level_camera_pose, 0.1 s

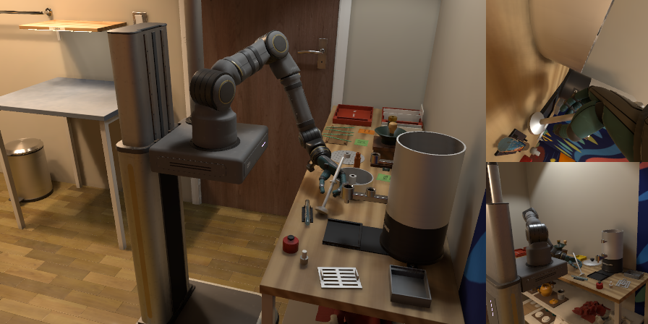R 248 601 1092, -36 45 -82, 91 -2 -41, 23, tips 13 22 105, 20 57 105, 5 57 105. Base. Camera 661, 0 42 91, 100 1 0
R562650523464545418591498459023t500500500i500500500m500500500 B500500500

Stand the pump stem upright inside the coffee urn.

R562650523465545418591498459016t500506500i500496500m500495500
